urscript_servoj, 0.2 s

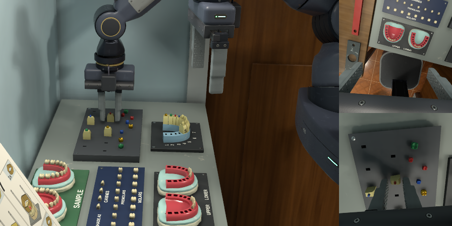R joints 3 54 -12 74 -13 50 99, 573 -286 36, 0 0 -100, -99 17 0, 24. L joints -29 26 -7 90 -16 73 29, 452 95 275, 0 0 -100, 0 -100 0, 110. Torso joints 519. Base. Camera 686 934 580, -19 -90 -40, -98 19 4
servoj([0.0449, 0.9425, -0.2125, 1.2978, -0.2288, 0.8662, 1.7202]) # right
rq_move(200) # right
servoj([-0.5118, 0.4465, -0.1236, 1.5768, -0.2820, 1.2716, 0.5005]) # left
rq_move(0) # left
set_torso([0.519])
set_base([0.000, 0.000, 0.0000])

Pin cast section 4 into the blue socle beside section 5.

servoj([0.0455, 0.9453, -0.2125, 1.2959, -0.2281, 0.8664, 1.7198]) # right
rq_move(209) # right
set_base([0.000, 0.000, 0.0002])
